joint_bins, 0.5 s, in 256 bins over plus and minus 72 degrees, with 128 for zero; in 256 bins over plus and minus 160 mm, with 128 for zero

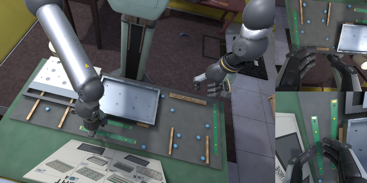R joints 97 0 -125 59 -62 24 -25, 632 -33 902, 0 0 -100, -100 3 0, 14, tips 0 -19 145, 23 13 146, 0 13 146, -23 13 146. L joints 146 59 -136 118 -83 25 -130, 441 361 1113, 0 0 -100, 0 -100 0, 29, tips 0 25 144, 23 -21 146, 0 -21 146, -23 -21 146. Torso joints 770. Base. Camera 792 114 1608, -48 -1 -88, -21 97 11

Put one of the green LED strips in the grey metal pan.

121 116 122 109 130 134 123 19 128 127 130 128 131 129 128 131 129 128 131 129 128 128 128 128 128 128 128 60 128 128 128 128 128 128 128 128 128 128 128 128 128 128 128 128
